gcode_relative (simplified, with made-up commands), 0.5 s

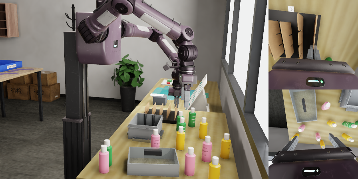R 542 -299 294, 0 0 -100, -19 98 0, 110. L 451 322 89, 0 0 -100, 100 2 0, 2. Base. Camera 621 -1544 624, -23 95 -23, 97 24 2

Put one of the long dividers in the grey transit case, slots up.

T1 G91 G1 X-0.4 Y0.4 Z0.3
T2 G91 G1 X-23.7 Y-66.7 Z70.9 A0.0 B0.0 C0.0 S0.0
